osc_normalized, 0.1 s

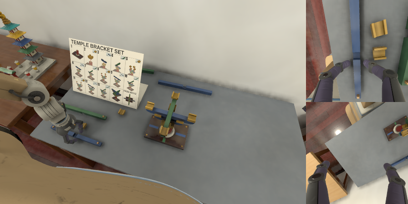R 353 -292 422, -1 0 -100, 49 87 -1, 126, tips 0 -74 146, 0 74 147. L 199 471 31, 0 0 -100, 100 7 0, 30, tips 0 24 146, 0 -23 147. Base. Head 23 54. Camera 83 30 700, 53 22 -82, 39 -92 0

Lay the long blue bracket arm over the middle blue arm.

[0.000, 0.000, 0.000, 0.000, 0.000, 0.000, -1.00, 0.000, 0.000, 0.000, 0.000, 0.000, 0.000, 0.001, -0.001, -0.017, 0.000, 0.000, 0.000, 0.70, 0.000, -0.019, 0.000, 0.000, 0.019, 0.000, 0.000, 0.000, 0.000, 0.000, 0.000]
